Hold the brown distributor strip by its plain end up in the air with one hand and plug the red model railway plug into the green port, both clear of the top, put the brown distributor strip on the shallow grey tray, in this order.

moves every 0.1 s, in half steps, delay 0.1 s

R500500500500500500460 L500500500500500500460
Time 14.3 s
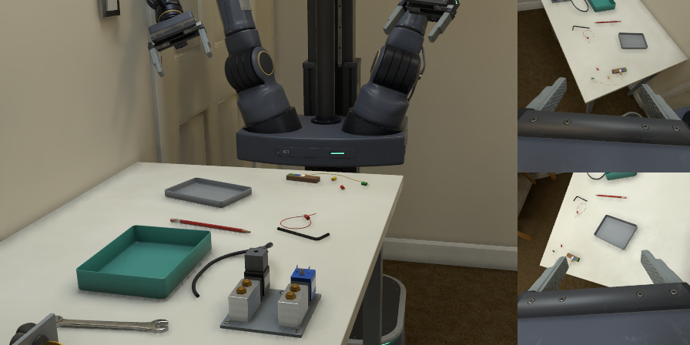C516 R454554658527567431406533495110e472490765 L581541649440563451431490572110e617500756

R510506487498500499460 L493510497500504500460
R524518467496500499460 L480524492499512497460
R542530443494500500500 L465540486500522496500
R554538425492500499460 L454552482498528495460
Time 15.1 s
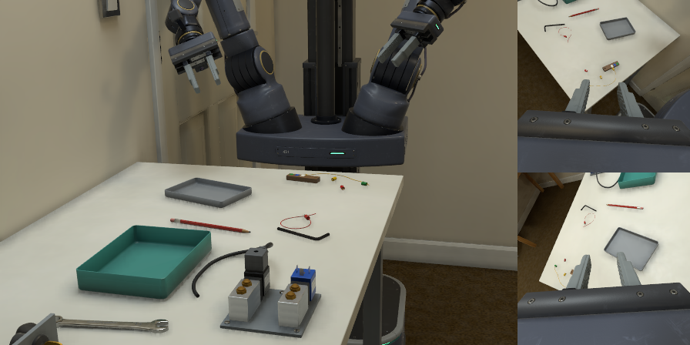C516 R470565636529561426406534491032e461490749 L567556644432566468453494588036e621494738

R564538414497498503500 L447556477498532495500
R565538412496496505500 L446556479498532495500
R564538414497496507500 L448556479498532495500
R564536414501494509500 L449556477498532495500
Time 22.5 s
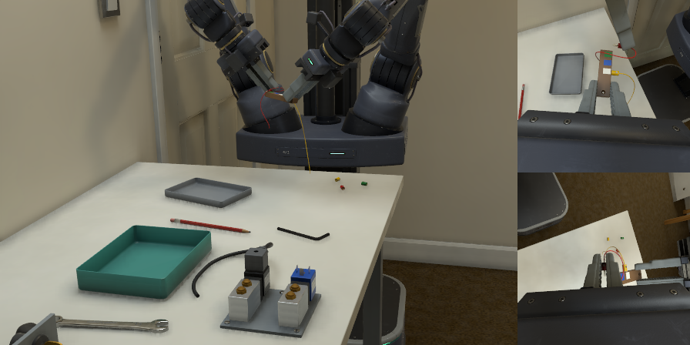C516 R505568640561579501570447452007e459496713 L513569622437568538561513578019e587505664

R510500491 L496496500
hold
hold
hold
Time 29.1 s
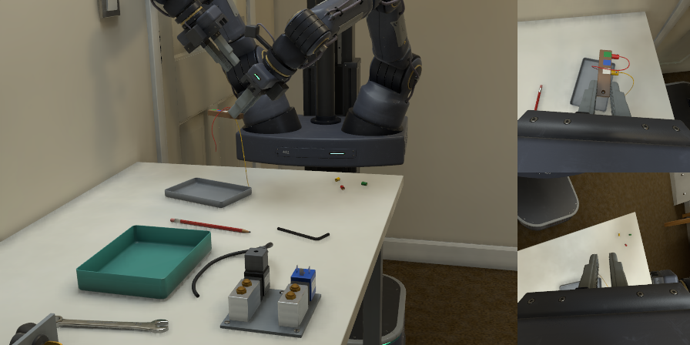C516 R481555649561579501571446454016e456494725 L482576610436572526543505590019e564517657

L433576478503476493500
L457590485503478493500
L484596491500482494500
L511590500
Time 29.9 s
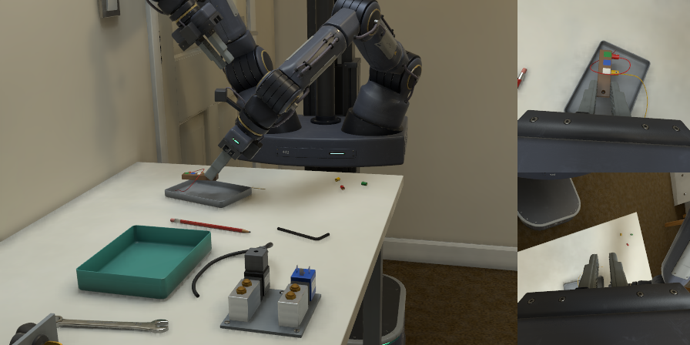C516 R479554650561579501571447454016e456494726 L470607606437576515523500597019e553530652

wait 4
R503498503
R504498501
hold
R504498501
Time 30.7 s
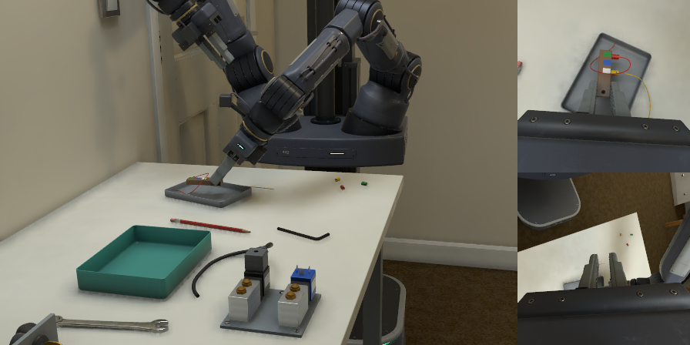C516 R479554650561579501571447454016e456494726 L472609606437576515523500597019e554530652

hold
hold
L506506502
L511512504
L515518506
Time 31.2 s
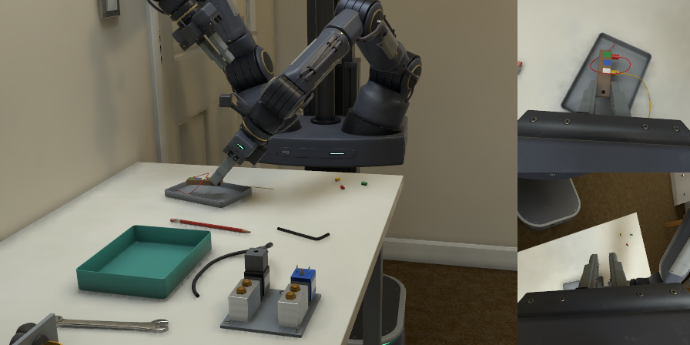C516 R480554650561579501571447454016e456494726 L472610606437576515523500597019e554530652

L515516506
L512516507
L509514506
L506512502
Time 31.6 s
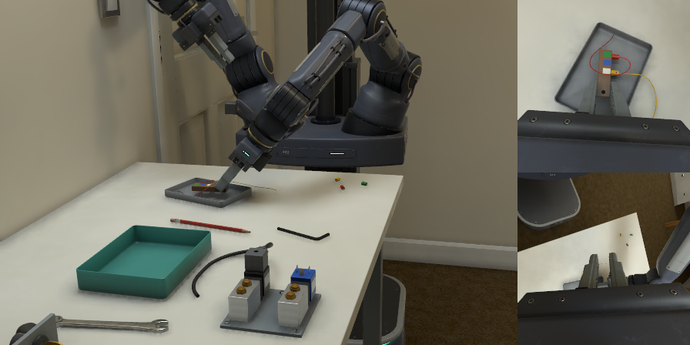C516 R480554650561579501571447454016e456494726 L475614607437576515523500597019e556530651

L504508501
L502504501
hold
hold
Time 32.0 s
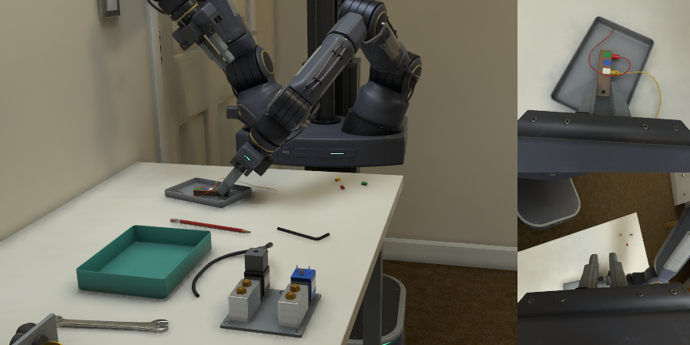C516 R480554650561579501571447454016e456494726 L475616607437576515523500597019e556531650

L502498501500502500515
hold
hold
hold
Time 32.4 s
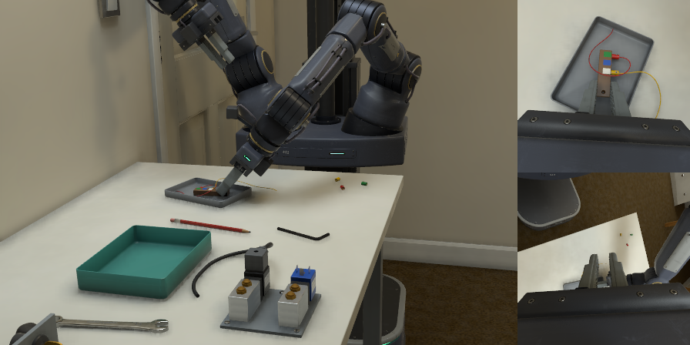C516 R480554650561579501571447454016e456494726 L475616607438576516524500597019e556532650

hold
hold
L504488501
L506470502
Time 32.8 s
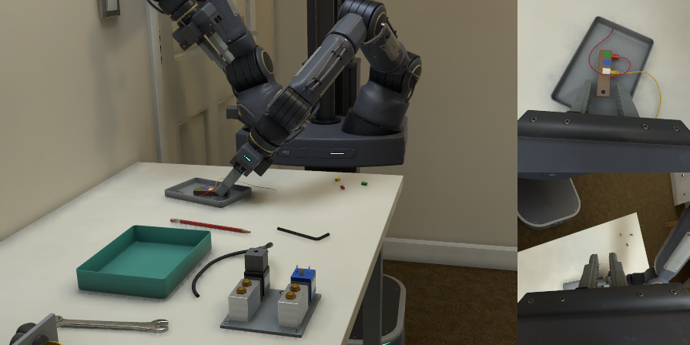C516 R480554650561579501571447454016e456494726 L475616607438576516524500597034e556532650

L513446499
L523426496
L535414493
L542412493
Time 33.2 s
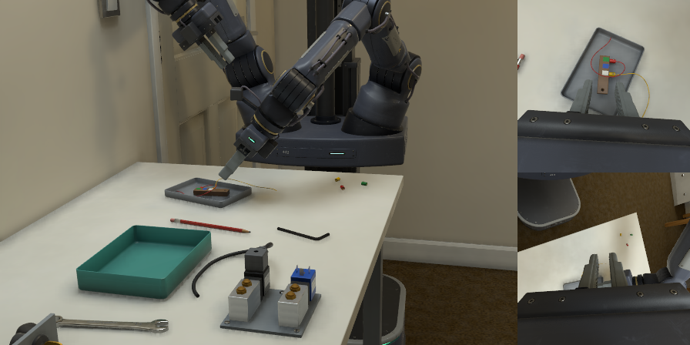C516 R480554650561579501571447454016e456494726 L478604606437576516524500597034e558526652

L542420493e522462520
L535438494
L518462498500500500500
L510482497
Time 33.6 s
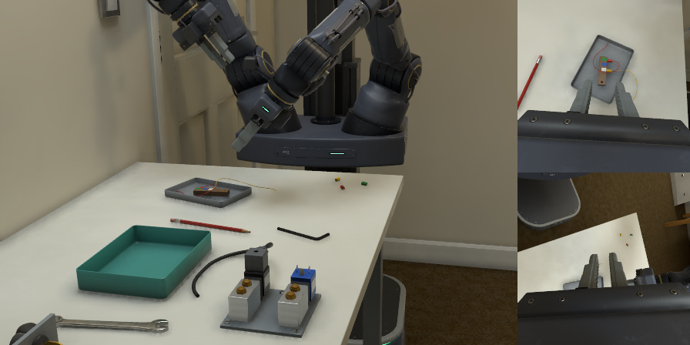C516 R480554650561579501571447454016e456494726 L486590605437576516524500597034e563518656

L504496501
hold
hold
L521508513497504492500
L544518524493508486500
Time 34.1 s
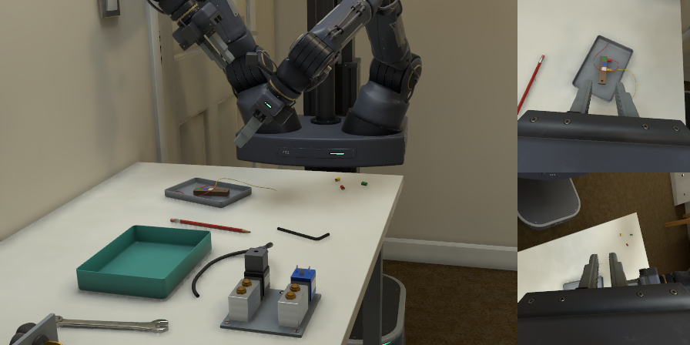C516 R480554650561579501571447454016e456494726 L486589604437577515524500597034e564517657

L568524536489512478500
L581526541487514473500
L587528546486516471500
L590526544486516471500
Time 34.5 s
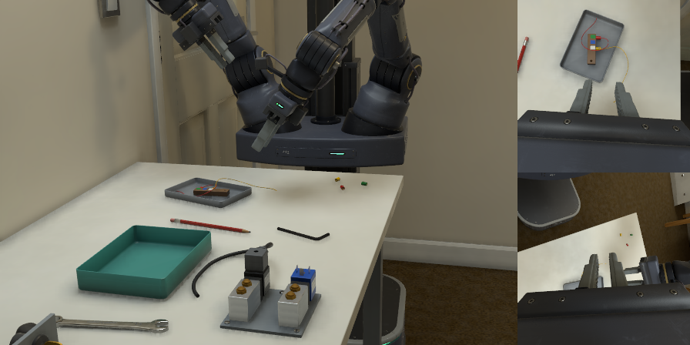C516 R480554650561579501571447454016e456494726 L498593610450585514531503595034e567510662

L588526544486516471500
L590526544487516469500
L590526544487518469500
L588526544486516471500
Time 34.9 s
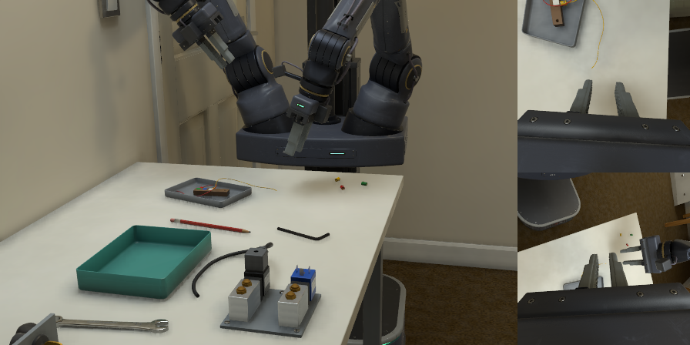C516 R480554650561579501571447454016e456494726 L516599619470595509543505590034e570502671

L589532542484516470500
L583534540486516471500
L570540534490514477500
L555544529492508482500
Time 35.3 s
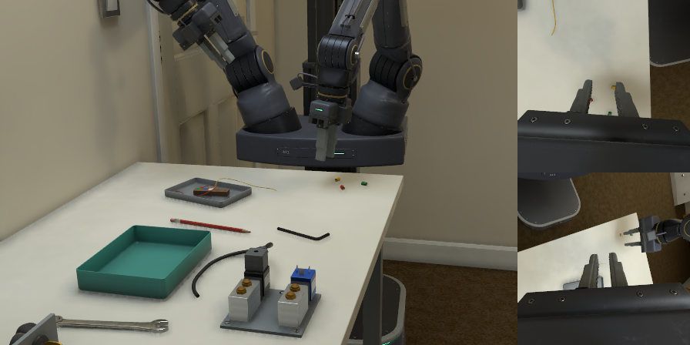C516 R480554650561579501571447454016e456494726 L534606628490600501554504584034e571497679

L538544519496504490500
L519534512
L509520504
hold
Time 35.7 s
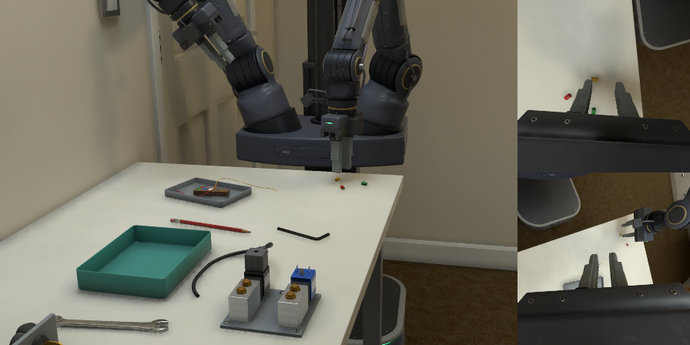C516 R480554650561579501571447454016e456494726 L542614632499600498558503582034e569497679

hold
L499498502
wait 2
L500504500
L500508500
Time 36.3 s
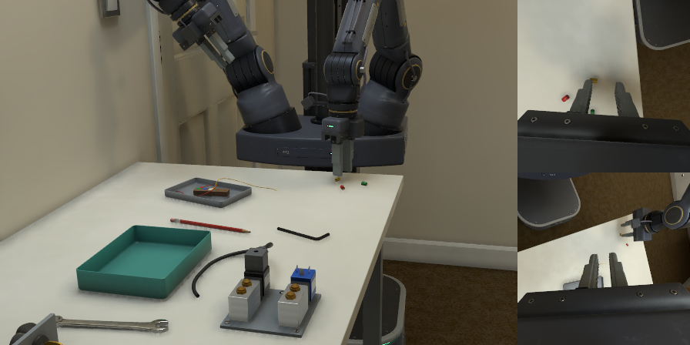C516 R480554650561580501571447454016e456494726 L542615632499600498558503582034e569498679

L500508500
L501506503
hold
hold
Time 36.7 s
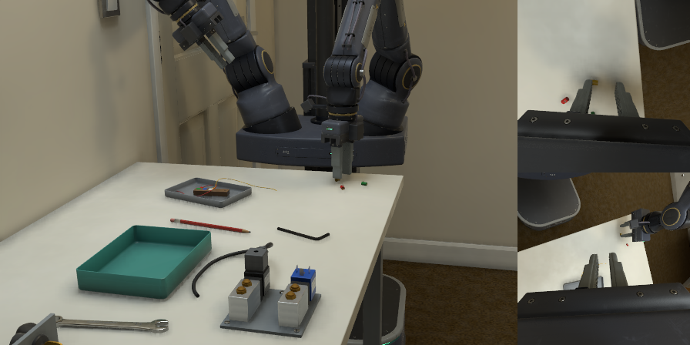C516 R480554650561580501571447454016e456494726 L542617631499600498558503582034e568499678

hold
hold
L499500502
L497500503
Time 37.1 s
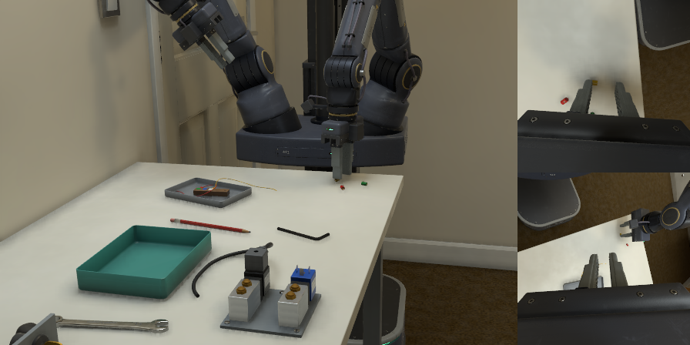C516 R480554650561579501571447454016e456494726 L542617632499600498558503582034e568498678

L493500506
L493500508
L493500508
L493500508
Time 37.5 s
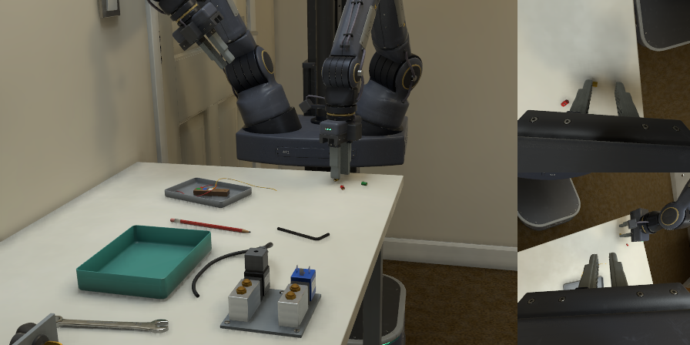C516 R480554650561580501571447454016e456494726 L541617632499600498558503582034e567498678

L493500508
hold
L499500504
hold
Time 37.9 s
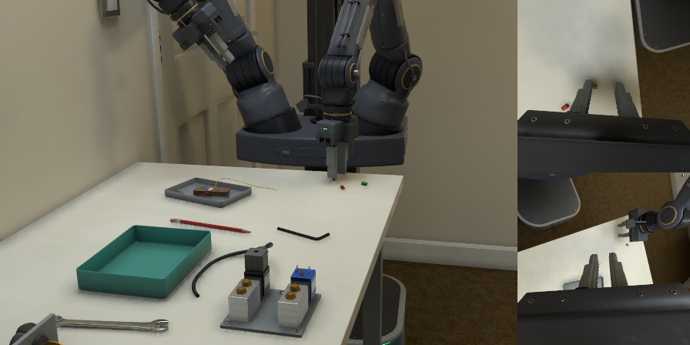C516 R480554650561579501571447454016e456494726 L539617633499600498558503582034e566498679

hold
hold
hold
L499500502
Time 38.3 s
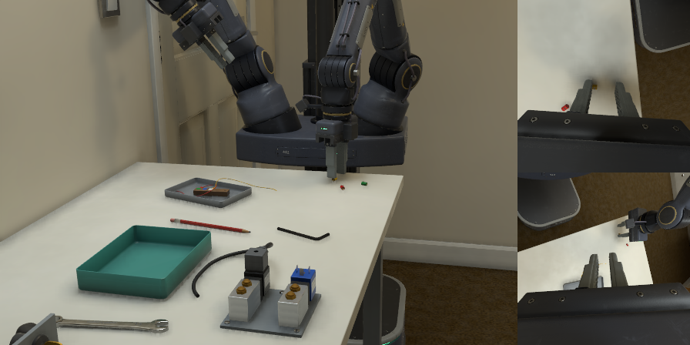C516 R480554650561579501571447454016e456494726 L539617634499600498558503582034e566498679

L499500504
hold
L499498502
hold
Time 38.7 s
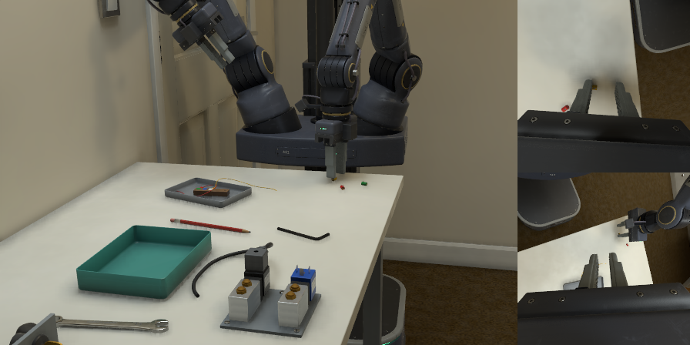C516 R480554650561579501571447454016e456494726 L539617634499600498558503582034e566498679

L501496503
L501492503
L502488501
L502474501
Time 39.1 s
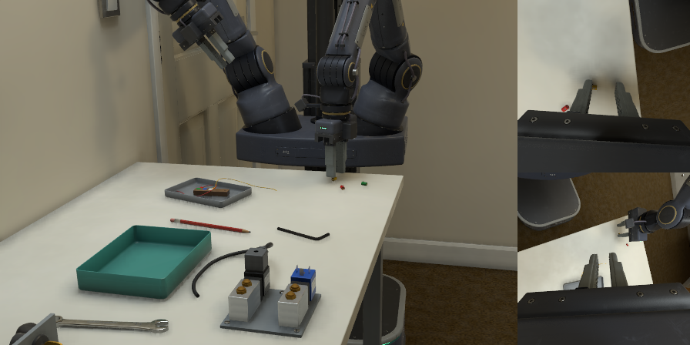C516 R480554650561579501571447454016e456494726 L539616634499600498558503582034e566498679

L506460502501500503500
L510452506509500510500
L516450509516500519500
L520450508517500526500
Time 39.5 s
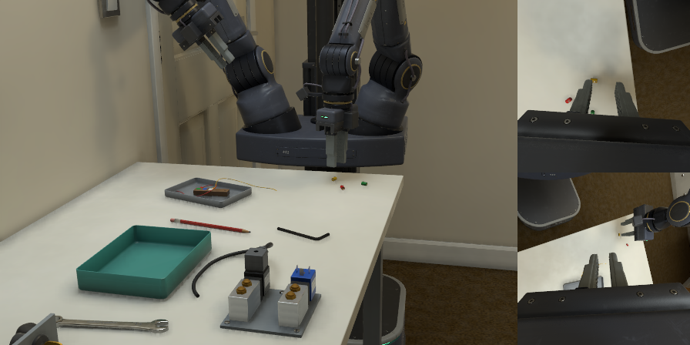C516 R480554650561579501571447454016e456494726 L540609634496600500558502582034e571495682

L526448510517500528500
L530452512519500527500
L532452513519500527500
L532454511519500527500
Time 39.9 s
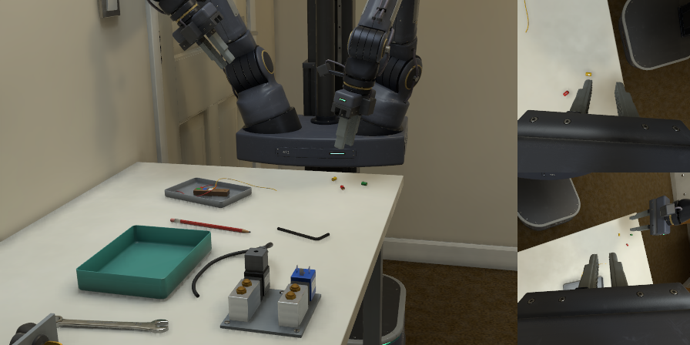C516 R480554650561579501571447454016e456494726 L544599636477597513557503582034e587493683

L530454512517500526500
L523462511515500521500
L516470509511500515500
L509484504507500509500
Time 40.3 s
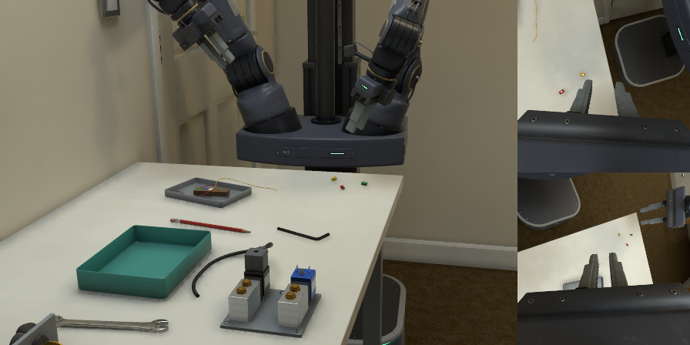C516 R480554650561580501571447454016e456494726 L550591638461589524557503582034e596493684

hold
L499500502
hold
hold
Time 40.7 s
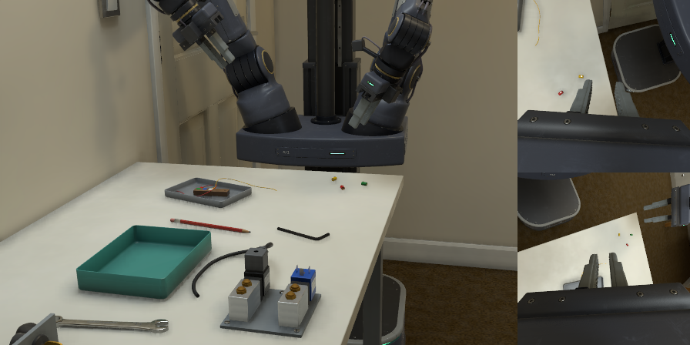C516 R480554650561580501571447454016e456494726 L551589638457586527557503582034e598493684

hold
hold
hold
hold
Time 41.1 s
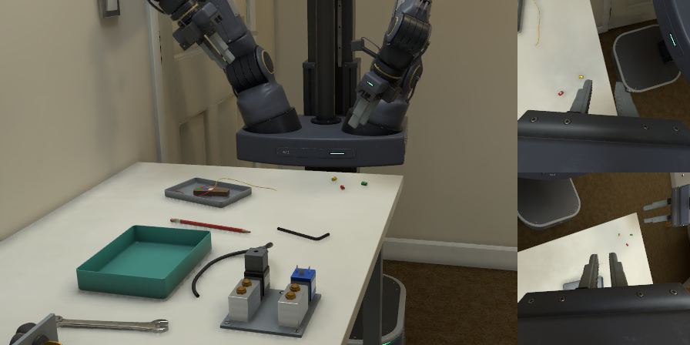C516 R480554650561580501571447454016e456494726 L551589638457586527557502582034e598493684

hold
hold
hold
hold
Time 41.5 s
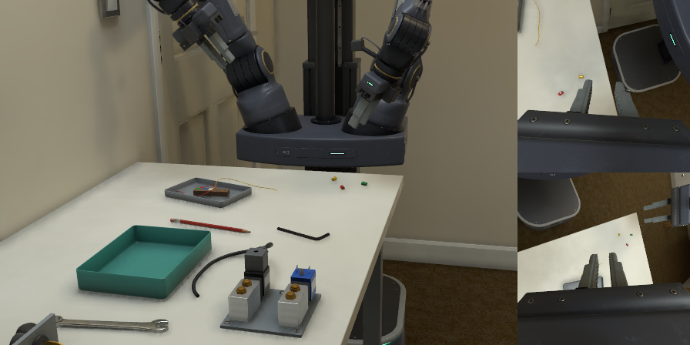C516 R480554650561580501571447454016e456494726 L551589639457586527557502582034e598493684

done
